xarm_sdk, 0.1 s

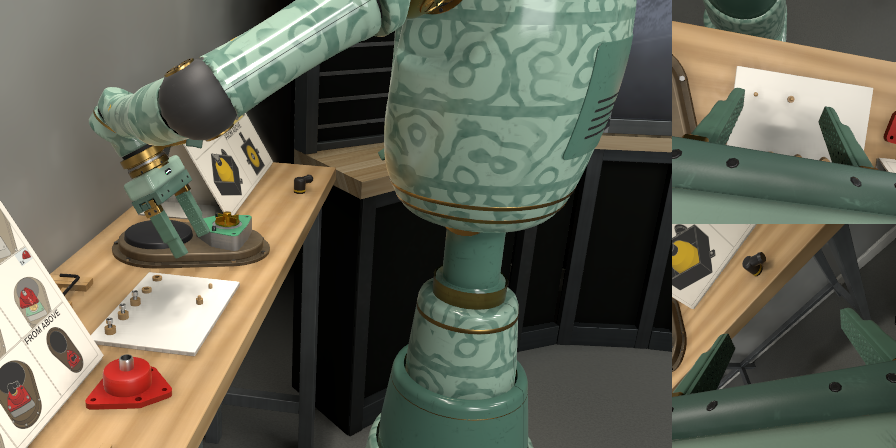R 324 -306 954, 73 29 -62, 4 -92 -39, 110. L 334 334 969, -46 -18 -87, -35 94 0, 78. Base. Camera -426 1113 1422, 50 -79 -37, -84 -55 4
right.set_servo_cartesian([324.0, -306.2, 953.8, -147.6, -43.1, -21.0])
right.set_gripper_position(850)
left.set_servo_cartesian([333.5, 334.1, 969.4, -179.7, -29.4, -159.5])
left.set_gripper_position(601)
base.move(0.0, 0.0, 0.0)

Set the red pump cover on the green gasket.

right.set_servo_cartesian([323.9, -306.3, 953.8, -147.5, -43.1, -21.1])
left.set_servo_cartesian([310.1, 381.7, 968.1, -180.5, -29.5, -183.1])
